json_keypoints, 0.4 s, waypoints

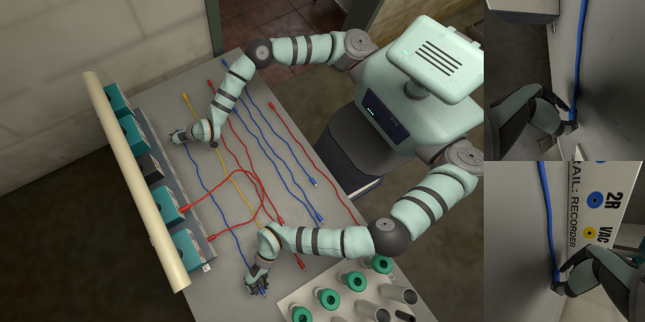R 742 -375 18, -1 -72 -70, 100 -1 0, 12, tips 13 22 105, 13 57 105, 5 37 62. L 747 251 17, 2 71 -70, -100 3 0, 11, tips 13 -22 104, 13 -57 105, 5 -36 63. Base. Camera 729 133 912, -15 -30 -94, -87 50 -2
{"right": {"points": [743.1, -289.4, 101.2, 726.5, -375.3, 17.6, 758.4, -375.5, 17.5], "thumb": [12.8, 22.2, 104.6], "index": [12.9, 56.6, 105.3], "middle": [5.1, 36.9, 62.1]}, "left": {"points": [744.7, 165.1, 100.7, 731.4, 251.3, 16.8, 762.8, 250.3, 16.7], "thumb": [12.5, -22.5, 104.4], "index": [12.5, -56.7, 105.3], "middle": [5.5, -36.3, 62.6]}, "base": [0.0, 0.0, 0.000]}

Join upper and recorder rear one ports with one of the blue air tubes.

{"right": {"points": [742.4, -289.2, 94.9, 730.3, -375.2, 11.3, 753.4, -375.3, 11.2], "thumb": [12.9, 29.0, 104.6], "index": [13.4, 49.7, 105.4], "middle": [5.1, 37.1, 61.8]}, "left": {"points": [744.4, 165.5, 95.1, 735.3, 251.5, 11.2, 758.4, 250.8, 11.2], "thumb": [12.6, -28.4, 104.4], "index": [13.1, -49.3, 105.4], "middle": [5.5, -36.3, 62.7]}, "base": [-0.1, 0.0, 0.000]}
